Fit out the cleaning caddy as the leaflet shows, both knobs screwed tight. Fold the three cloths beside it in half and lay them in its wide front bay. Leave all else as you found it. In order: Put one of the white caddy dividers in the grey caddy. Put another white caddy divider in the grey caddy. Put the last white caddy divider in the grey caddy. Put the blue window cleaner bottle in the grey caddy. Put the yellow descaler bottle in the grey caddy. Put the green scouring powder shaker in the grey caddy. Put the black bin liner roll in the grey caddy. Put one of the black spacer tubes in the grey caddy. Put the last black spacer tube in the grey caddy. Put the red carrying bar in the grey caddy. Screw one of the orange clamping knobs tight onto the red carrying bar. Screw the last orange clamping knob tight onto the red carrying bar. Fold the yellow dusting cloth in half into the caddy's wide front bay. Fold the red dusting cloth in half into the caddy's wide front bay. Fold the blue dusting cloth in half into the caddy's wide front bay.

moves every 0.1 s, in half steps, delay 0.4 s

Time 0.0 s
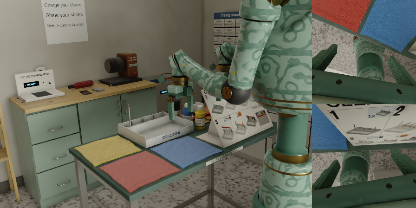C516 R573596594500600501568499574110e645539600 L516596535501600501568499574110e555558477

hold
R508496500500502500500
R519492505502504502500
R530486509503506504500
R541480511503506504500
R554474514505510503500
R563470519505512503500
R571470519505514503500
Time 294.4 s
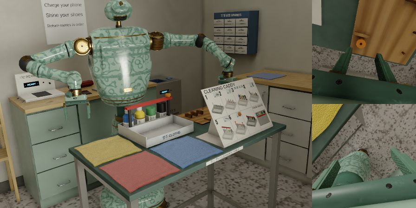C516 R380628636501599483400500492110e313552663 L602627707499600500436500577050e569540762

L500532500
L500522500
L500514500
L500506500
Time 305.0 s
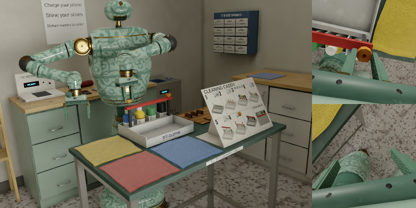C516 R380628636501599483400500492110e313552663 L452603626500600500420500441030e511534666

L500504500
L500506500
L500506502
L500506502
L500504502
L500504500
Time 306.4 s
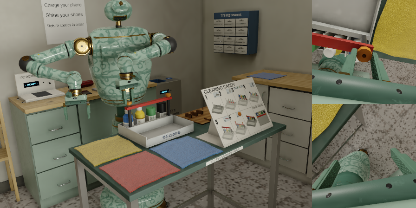C516 R380628636501599483400500492110e313552663 L452606626500600500420500441030e511536666

hold
hold
hold
hold
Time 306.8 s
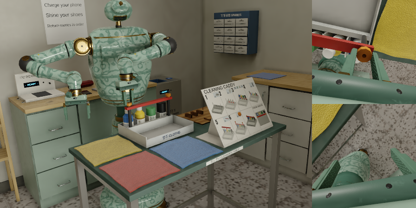C516 R380628636501599483400500492110e313552663 L452608626500600500420500440030e510537666

hold
hold
hold
hold
hold
L502502500500500500504
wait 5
L500500500500506500500
L500500500500518500500
L500502500500528500500
L502502500500532500500
L502502500500532500500
L500502500500532500500
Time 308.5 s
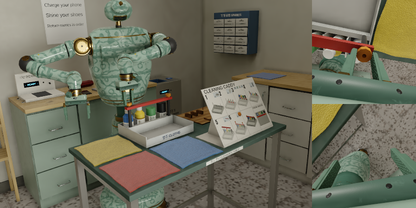C516 R380628636501599483400500492110e313552663 L452608626500600501418501443031e510537666

L500502500500532500500
L502502500500532500500
L502502500500532500500
L502502500500532500500
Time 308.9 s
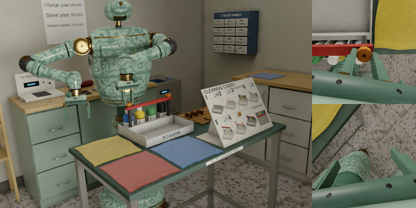C516 R380628636501599483400500492110e313552663 L452608626500600500407500463031e511538666

L502502500500532500500
L500502500500532500500
L500502500500532500500
L502502500500532500500
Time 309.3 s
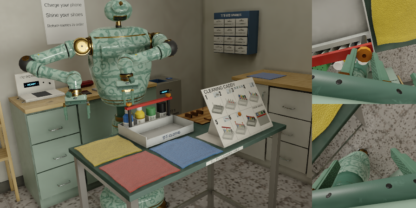C516 R380628636501599483400500492110e313552663 L452608626500600500401500486031e511540666

L502502500500532500500
L502502500500532500500
L502502500500532500500
L502502500500532500500
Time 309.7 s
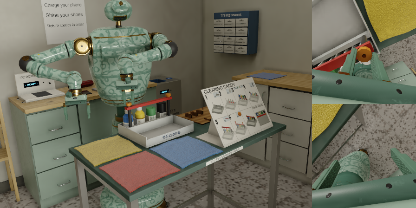C516 R380628636501599483400500492110e313552663 L452608626500600500400500509031e512542667

L502502500500526498500
hold
hold
hold
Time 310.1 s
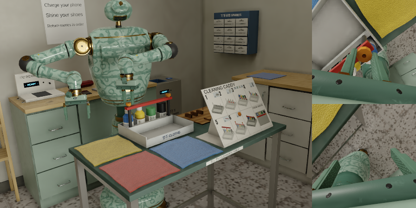C516 R380628636501599483400500492110e313552663 L453608626500600500405500532031e512543667

L502502500502518500500
L502502500502550500500
L502502500500572498500
L502502500500578500500
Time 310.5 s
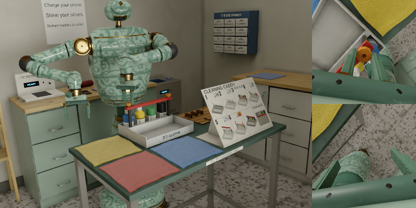C516 R380628636501599483400500492110e313552663 L453608626500600500408500540031e512544667

L502502500500580500500
L502502500500582498500
L502502500500582498500
L502502500500580500500
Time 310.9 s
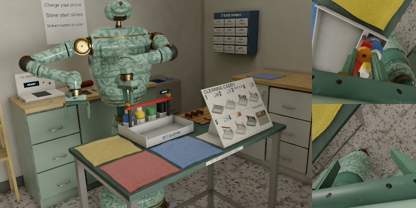C516 R380628636501599483400500492110e313552663 L453608626500600500429500570031e512546667

L502502500500580500500
L502502500500582498500
L500502500500582498500
L500502500502580500500
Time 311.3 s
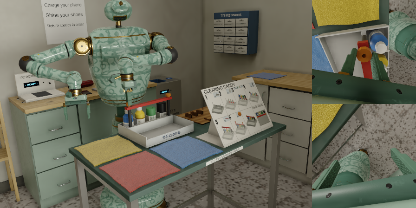C516 R380628636501599483400500492110e313552663 L453608625500600500480500598031e512550668

L500502500502580500500
L500502500500580500500
L500502500500582500500
L500502500502580498500
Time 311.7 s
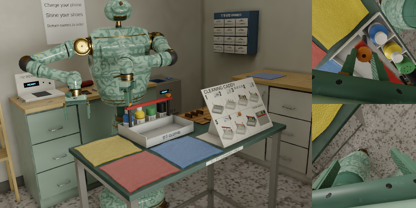C516 R380628636501599483400500492110e313552663 L453608625500600500538500593031e511553668

L502502500502580498500
L502502500500580500500
L502502500500582500500
L502502500502582498500
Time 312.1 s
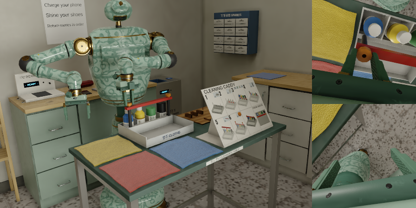C516 R380628636501599483400500492110e313552663 L453608625500600500583500556031e510557669

L502502500502580498500
L500502500500582500500
L502502502500582500500
L502502502500580498500
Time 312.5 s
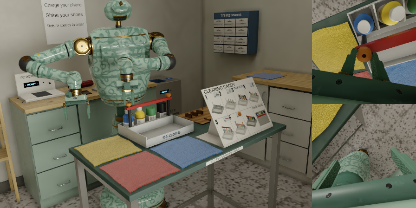C516 R380628636501599483400500492110e313552663 L452608625500600500600500501031e509560670

L502502502500580498500
L502502500502580500500
L502502500502582498500
L502502500500582498500
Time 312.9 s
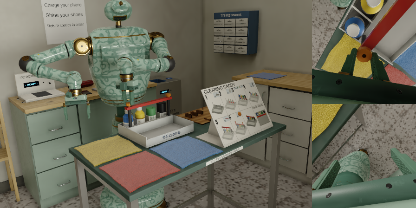C516 R380628636501599483400500492110e313552663 L452608625500600500584500445031e508563671

L502502500500576500500
L502502500500548500500
hold
hold
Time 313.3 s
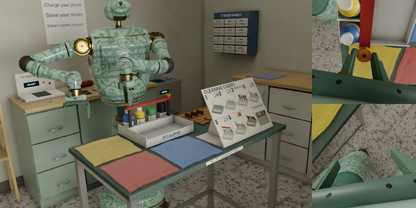C516 R380628636501598483400500492110e313552663 L452608625500600500539500408030e506565671

hold
L500500500500500500517
hold
hold
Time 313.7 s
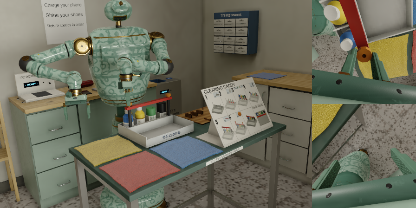C516 R380628636501598483400500492110e313552663 L452608625500600500512500401030e505567672

hold
hold
hold
hold
L502498500500474500500
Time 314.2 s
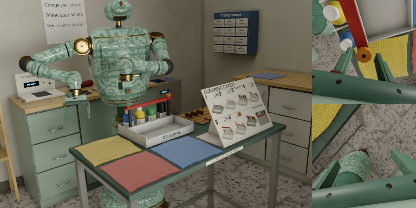C516 R380628636501599483400500492110e313552663 L452608625500600500512500401047e505567672

L502498502500426500500
L502498502498390500500
L500500502498378500500
L500500502498376500500
L500500502500376500500
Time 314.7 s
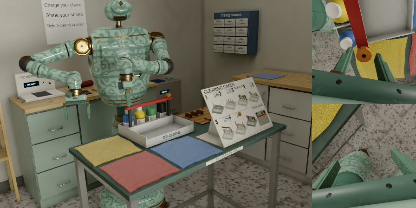C516 R380628636501599483400500492110e313552663 L452608625500600501525501403047e506566672

L500498502500378502500
L500498502498378500500
L500498502498378500500
L502498502498378500500
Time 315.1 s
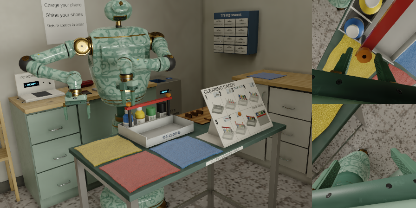C516 R380628636501599483400500492110e313552663 L452608625500600500591500459047e508561670

L502498500500380500500
L502498500500376500500
L500498500498378502500
L500498502498378500500
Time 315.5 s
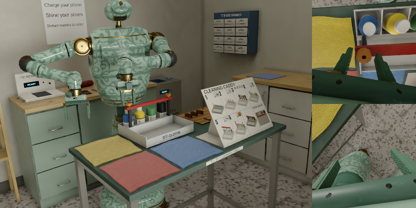C516 R380628636501599483400500492110e313552663 L452608626500600500589500545047e510555669

L500498502500406500500
L500500500500454500500
hold
L500498500
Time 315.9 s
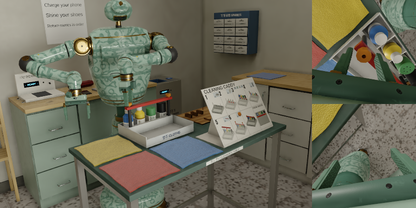C516 R380628636501599483400500492110e313552663 L453608625500600500520500598047e512549668

L500498500
hold
hold
L500500500500500500494
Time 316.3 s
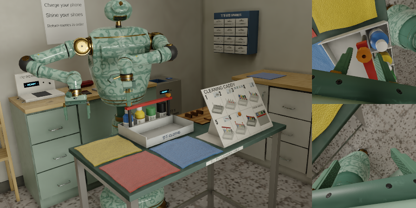C516 R380628636501599483400500492110e313552663 L453608625501600500488500599047e511546667

hold
L500498502500500500494
hold
L500498500500500500494
L500500500
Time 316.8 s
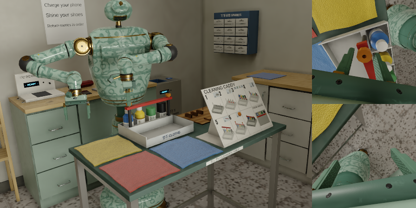C516 R380628636501599483400500492110e313552663 L453608625501600500488500599041e511546667

L500500500500500500494
hold
hold
hold
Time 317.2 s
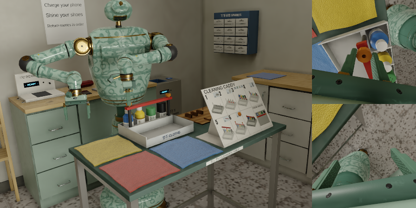C516 R380628636501599483400500492110e313552663 L453608625501600500488500599031e511546667

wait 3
L500500500500518500500
L500500500500548500500
L500500500500572500500
L500500500500580500500
L500500500502582500500
L500498502502582500500
L500498502502580500500
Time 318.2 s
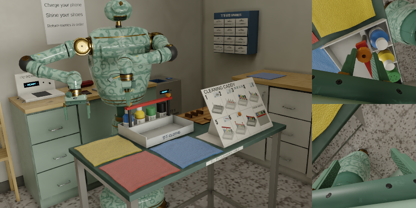C516 R380628636501599483400500492110e313552663 L453608625501600500505500600031e511547667

L500498502502582500500
L500498502502582500500
L500498502502582500500
L500498502500582500500
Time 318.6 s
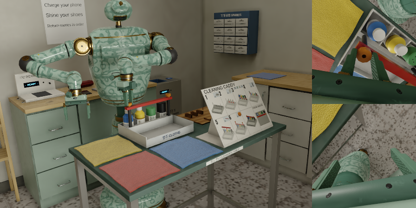C516 R380628636501599483400500492110e313552663 L453608625500600500559500581031e511551668

L500498502500582500500
L500498502500580500500
L500498502502580500500
L500498502502582498500
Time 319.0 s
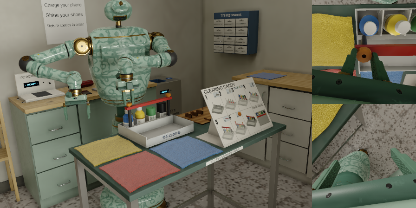C516 R380628635501599483400500492110e313552663 L452608625500600500595500533030e511555669

L500498502500582498500
L500498502500582500500
L500498502500582500500
L500498502500582500500
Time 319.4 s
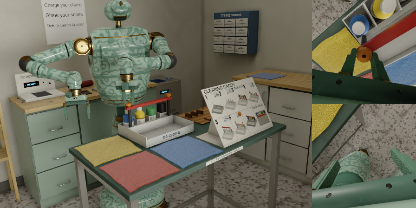C516 R380628635501599483400500492110e313552663 L452608625500600500597501474030e510558670

L500498502502580500500
L500498502502582500500
L500498500500564500500
L500498500500530500500
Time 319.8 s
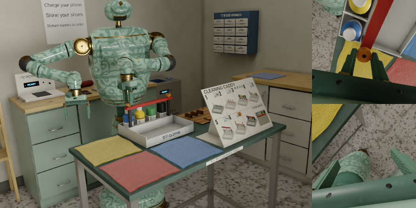C516 R380628635501599483400500492110e313552663 L452608625500600500565500424030e509562670

L500498500500508500500
hold
hold
L500500500500500500517
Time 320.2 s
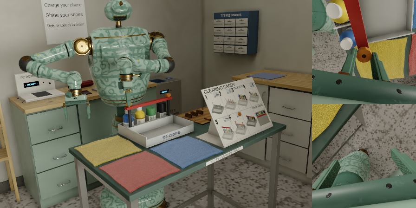C516 R380628636501599483400500492110e313552663 L452608625500600500515500401030e507564671

hold
hold
hold
hold
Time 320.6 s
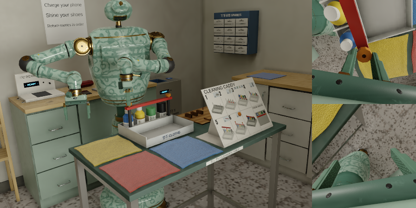C516 R380628636501599483400500492110e313552663 L452608625500600500512500401030e507565671

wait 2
L500498502500492500500
L500498502500450500500
L500498502498404500500
L500500502498382500500
L502498500498378500500
